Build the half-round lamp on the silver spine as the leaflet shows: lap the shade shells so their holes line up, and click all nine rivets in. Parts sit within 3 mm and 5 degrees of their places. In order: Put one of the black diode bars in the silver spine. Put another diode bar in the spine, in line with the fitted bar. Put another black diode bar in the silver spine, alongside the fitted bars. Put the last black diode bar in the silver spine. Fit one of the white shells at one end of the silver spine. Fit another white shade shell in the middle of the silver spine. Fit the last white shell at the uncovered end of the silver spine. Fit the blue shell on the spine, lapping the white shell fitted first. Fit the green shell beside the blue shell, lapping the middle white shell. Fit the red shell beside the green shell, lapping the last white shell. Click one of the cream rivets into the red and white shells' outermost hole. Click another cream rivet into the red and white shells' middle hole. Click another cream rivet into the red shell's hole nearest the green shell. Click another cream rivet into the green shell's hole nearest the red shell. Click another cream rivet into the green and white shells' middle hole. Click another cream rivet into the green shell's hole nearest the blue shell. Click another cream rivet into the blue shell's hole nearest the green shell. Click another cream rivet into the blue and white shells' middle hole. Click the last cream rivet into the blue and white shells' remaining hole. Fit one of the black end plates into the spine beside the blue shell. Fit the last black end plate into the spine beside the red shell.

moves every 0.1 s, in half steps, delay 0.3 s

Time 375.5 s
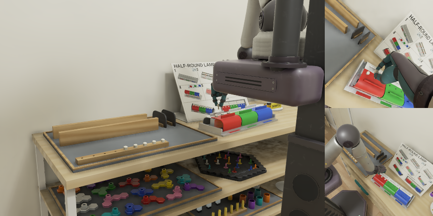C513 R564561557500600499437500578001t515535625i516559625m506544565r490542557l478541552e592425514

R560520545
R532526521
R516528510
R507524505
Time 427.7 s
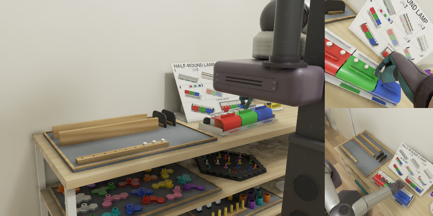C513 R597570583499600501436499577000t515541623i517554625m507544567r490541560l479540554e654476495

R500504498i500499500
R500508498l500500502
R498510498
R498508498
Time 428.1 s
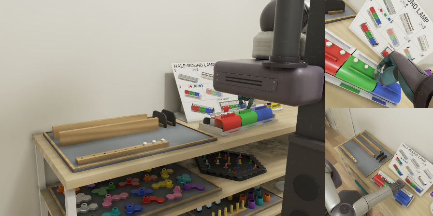C513 R597570583500600500436500577007t515531625i515564626m506543574r490540566l478539557e653475496

Rl501500501
hold
hold
hold
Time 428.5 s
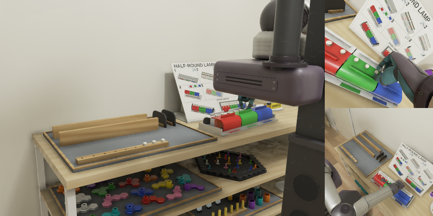C513 R597571583500600500436500577007t515531625i515563626m506543574r490540566l478539559e653476496

Rt500506500i501494500
hold
Rt500506500i500494500
Rt500502499i500497499
Rt501506498i501494498m500500499r500500499l500500499
Rm500500497r500500497l500500497
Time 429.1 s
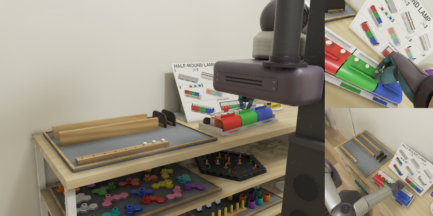C513 R597571583500600500436500577002t515534625i516559626m506543574r490540566l479539560e653476496

hold
R500498498m500500497r500500497
Rm500500497r500501498l500501498
R500496498
hold
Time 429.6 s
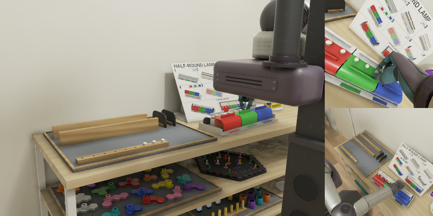C513 R597572583500600500436500577002t515535625i516559626m506544571r490540563l479539557e653476496

hold
R500496498
Rt500504499i500496499m500500499r500500499
Rt500501500i500499500
R500498498t500499500i500501500m500500501r500500501
Rt500497500i500503500m500500501r500500501
Rt500495500i499505500
Rt500495499i499506499m500500502r500500502l500500502
Ri499504499l500499503
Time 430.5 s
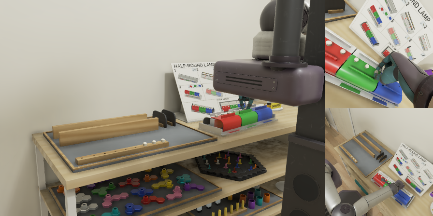C513 R597571583500600500436500577003t515533625i516560626m506544569r490541562l479540555e653476496

Rm500500502
Rt500499500m500500502r500500502l500499502
Rt500499501i500500501m500500502
hold
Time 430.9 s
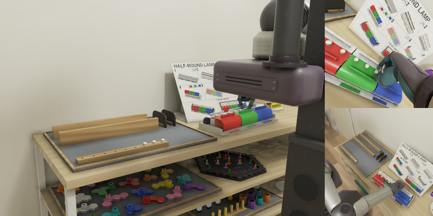C513 R597571583500600500436500577010t515529624i515565625m506544573r491541565l478539559e653476496

R500496498i500499500m500500501r500499501
R497490496
R497472496e503484491
R490456489e501470492
R462458466e491442497
R431474440500502500500e470408515
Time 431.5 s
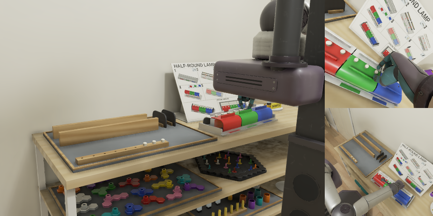C513 R597571583500600500436500577010t515529625i515565625m506544574r491540566l478539559e653476496

R419488428e450394531
R422496432500502500500e428384544
R429500437
R431502436498502500500
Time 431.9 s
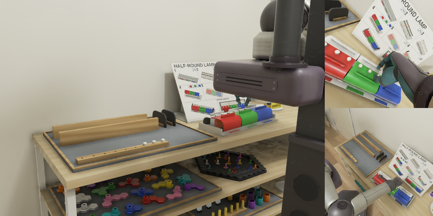C513 R589565576500600500437500577011t515529625i515565625m506544574r491540566l478539559e650463498

R430498435e298358580
R429492437e303388561
R426492431502504500500e328424541
R414494421502504500500e335444531
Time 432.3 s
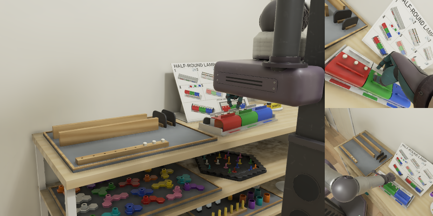C513 R578566567500600500437500578011t515529625i515565625m506544574r491540566l478539559e635446506

R402496411502506500500e338458523
R393498404
R390498401500504498500
R388498399500504498500
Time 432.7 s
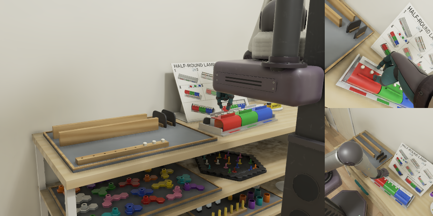C513 R563565554499600500438500579011t515529625i515565625m506544574r491540566l478539559e599429516

R388498397500504498500
R388500397
R390500397500504500500
R390500397500504500500
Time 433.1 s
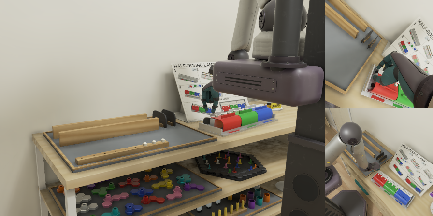C513 R544565538500600500440500580011t515529625i515565625m506544574r491540566l478539559e574426516

R388500397500504500500
R388500397500504500500
R388500397500504500500
R390500397500504500500e388506423
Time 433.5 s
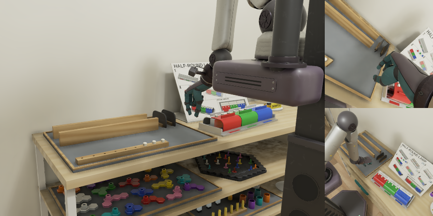C513 R528565524500600500442500581011t515529625i515565625m506544574r491540566l478539559e558426513

R388500397500504500500e399506417
R388500397500504500500e409506414
R390506399500504500500e415514417
R399524407500504500500e416532431
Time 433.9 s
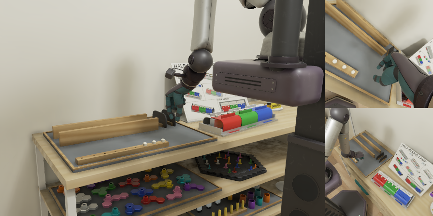C513 R507565506500600500444500583011t515529625i515565625m506544574r491540566l478539559e533427499

R418544422e419552453
R444562446e429568477
R471562470e444568495
R490544487e466548504
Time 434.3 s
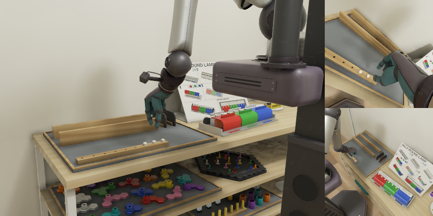C513 R490568491500600500445500584011t515529625i515565625m506544574r491540566l478539559e519432488

Re484526503
hold
hold
R502500500
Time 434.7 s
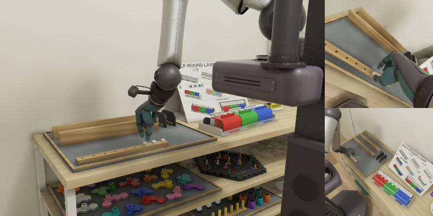C513 R486576488500600500446500584011t515529625i515565625m506544574r491540566l478539559e513440487

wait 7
R504498501
R506498501
hold
hold
hold
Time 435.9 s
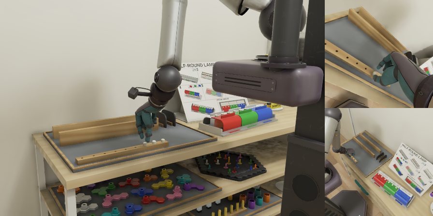C513 R486577488500600500446500584011t515529625i515565625m506544574r491540566l478539559e513440488

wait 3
R502508500
R500518500
R500526500
R502526500
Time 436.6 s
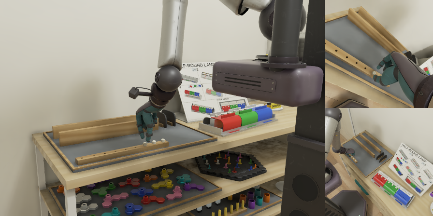C513 R486577488500600500446500584011t515529625i515565625m506544574r491540566l478539559e512441488

R502518500
hold
hold
hold
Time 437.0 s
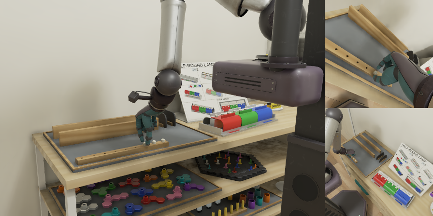C513 R486580488500600500446500584011t515529625i515565625m506544574r491540566l478539559e511444488

hold
Rt500506500i500495500
hold
Rt500506500i500495500
Rt500506500i501495500
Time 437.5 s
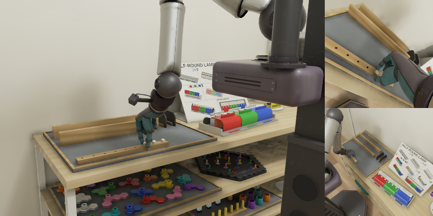C513 R486581488500600500446500584009t515529625i515564625m506544574r491540566l478539559e510445489

Rt500504500i501495500
Rt500504499i500497499
Rt501508497i501494497m500500498r499501498l501500499
Rt501509497i501493497m500500497r500500497l501500497
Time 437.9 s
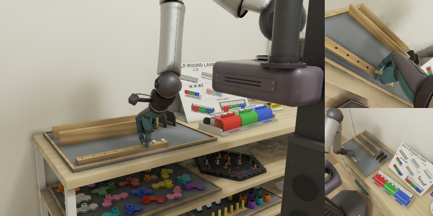C513 R486581488500600500446500584002t515534626i516559626m506544574r491540566l478539559e510445489

Rt501510497i501492498r500500497
Rm500500497r500500497
Rm500500497r500500497l500500498
hold
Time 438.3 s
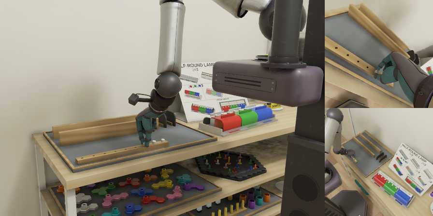C513 R486581488500600500446500584002t515535625i516559625m506544572r490540564l479539557e510445489

Rm500500497r500500497l500501498
hold
Rm500500497r500501498l500501498
R502486500
R502462500
R507430503i501492497m500500498r499501499l500501499
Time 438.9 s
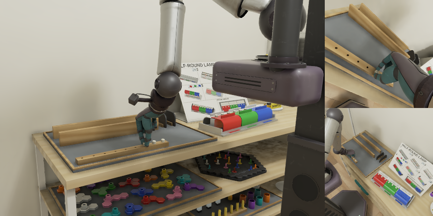C513 R486581488500600500446500584002t515535625i516558626m506544567r490540559l479540554e510445489

R513400508
R535396527
R563414550
R589444572500498498500
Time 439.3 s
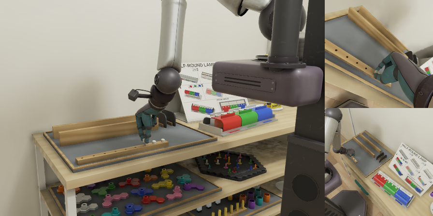C513 R486575488500600500446500584001t515535625i516558626m506544565r490541558l478541552e515436487

R603472586e585464563
R611488593500496500500e588482577
R613496595e593492582
R615498594500496500500e600494579
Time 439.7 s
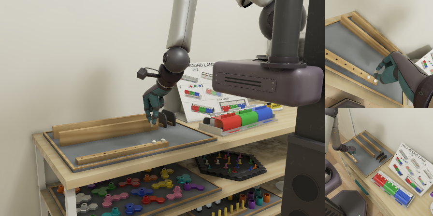C513 R494562495500600500445500584001t515535625i516558625m506544564r490541558l478541552e525425488

R615498594e607496571
R615498594500496500500e614496564
R615498594
R615500594
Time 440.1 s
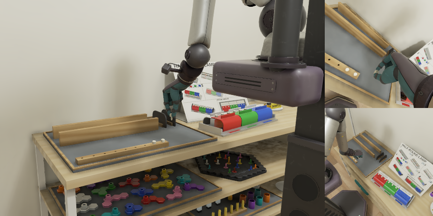C513 R514561512500600500444500583001t515535625i516558625m506544564r490541558l478541552e544423503

R615500594500496500500
R615500596
R615498596500496500500
R615498594500496500500
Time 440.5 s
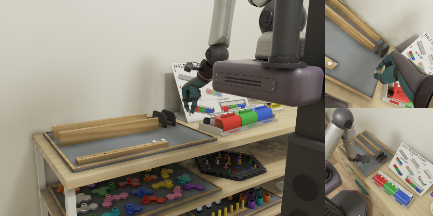C513 R532561528500600500442500582001t515535625i516558625m506544564r490541558l478541552e564422511

R615498594
R615500594500496500500
R615500594
R613498593500496500500
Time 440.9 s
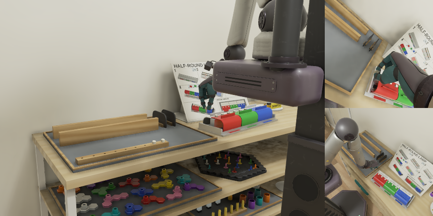C513 R547561541500600500441500581001t515535625i516558625m506544564r490541558l478541552e580423513

R608498590
R608498588502498500500
R611498593504498499500e734652419
R618494598e705674413
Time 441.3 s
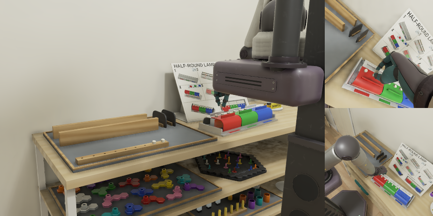C513 R567561558500600499439501579001t515535625i516558625m506544564r490541558l478541552e613430511

R620490600504498499500
R617492594
R610500589500496502500
R596508577
